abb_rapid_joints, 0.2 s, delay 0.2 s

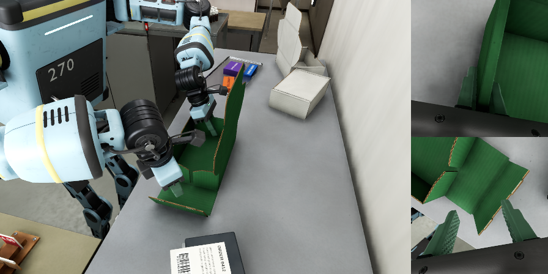R joints 105 44 -92 89 99 -74 -7, 537 -205 131, 3 28 -96, 78 -61 -16, 58. L joints 101 29 -109 103 53 -69 91, 521 124 25, 43 4 -90, 9 -100 0, 9. Torso joints 477. Base. Camera 756 -536 600, -29 70 -65, 92 38 1
T_ROB_R: MoveAbsJ [104.8,43.9,-91.8,89.2,99.4,-74.2,-7.1], vmax, fine, tool0;
T_ROB_R: g_MoveTo 58.4;
T_ROB_L: MoveAbsJ [101.4,29.3,-108.6,103.4,53.1,-68.9,91.3], vmax, fine, tool0;
T_ROB_L: g_MoveTo 9.0;
Set_torso [477.2];
Set_base [0.0,0.0,0.0];

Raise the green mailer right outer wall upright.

T_ROB_R: MoveAbsJ [101.6,45.7,-89.4,81.3,106.3,-73.6,11.7], vmax, fine, tool0;
T_ROB_R: g_MoveTo 40.4;
T_ROB_L: MoveAbsJ [100.8,29.2,-109.0,103.1,52.1,-68.5,91.8], vmax, fine, tool0;
T_ROB_L: g_MoveTo 0.0;
Set_base [0.2,-0.1,0.0];
